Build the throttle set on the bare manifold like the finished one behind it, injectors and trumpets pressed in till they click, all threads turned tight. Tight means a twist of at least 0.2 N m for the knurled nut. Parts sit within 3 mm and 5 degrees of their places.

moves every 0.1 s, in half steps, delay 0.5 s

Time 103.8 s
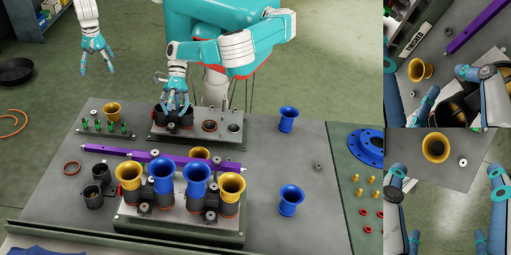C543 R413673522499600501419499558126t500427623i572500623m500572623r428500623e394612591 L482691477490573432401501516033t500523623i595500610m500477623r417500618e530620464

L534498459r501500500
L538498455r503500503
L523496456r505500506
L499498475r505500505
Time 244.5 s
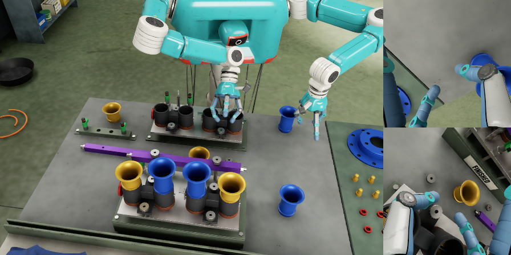C543 R528692468490573432401500515033t500477623i596500609m500523623r408500612e468625491 L604698471500600500400500497034t500524623i596500609m500477623r404500609e660629514

R517498509r496500497
R512498505
Rr499500499
hold
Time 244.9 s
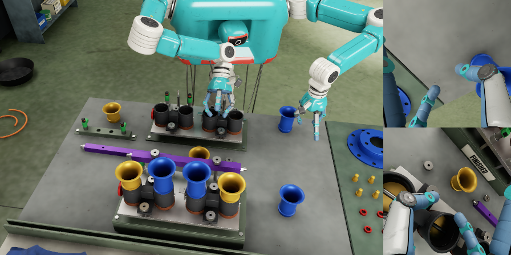C543 R523693476490573432401500515033t500477623i596500609m500523623r408500612e466625491 L604698471500600500400500497034t500524623i596500609m500477623r404500609e660629514

R499496503
R499494503
R499484503
R500472500
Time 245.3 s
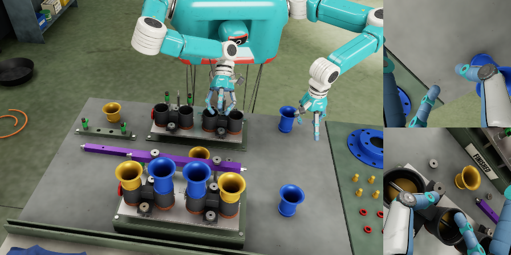C543 R526693477490573432401500515033t500477623i596500609m500523623r404500608e468626491 L604698471500600500400500497034t500524623i596500609m500477623r404500609e660629514

R500464500
R499462503
R499474503
hold
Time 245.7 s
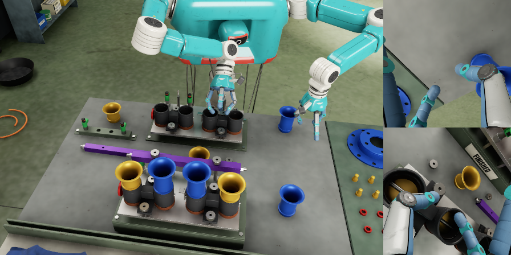C543 R526692477490573432401500515033t500477623i596500609m500523623r403500608e468626491 L604698471500600500400500497034t500524623i596500609m500477623r404500609e660629514

hold
hold
hold
hold
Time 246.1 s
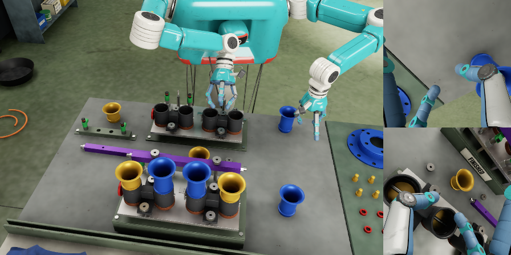C543 R525685477490573432401500515033t500477623i596500609m500523623r403500608e467621492 L604698471500600500400500497034t500524623i596500609m500477623r404500609e660629514

R501498502
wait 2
R499498503
hold
Rm500501500
R501498502t500493503i497500503m500507502r504500503
Rt500477505i490500508m500523504r511500508
Rt500461502i482500512m500539502r518500512
Rt500462498i480500512m500541498r519500512
Rt500473496r514500508
Rm500515496
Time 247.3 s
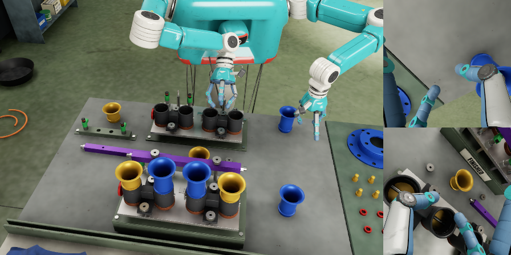C543 R526685477490573432401500515034t500476623i596500609m500524623r404500608e467621492 L604698471500600500400500497034t500524623i596500609m500477623r404500609e660629514

Rt500495498
hold
Rt500504499i495500500m500497499r505500500
R500490500507498500500t500512500i487500500m500488500r513500500
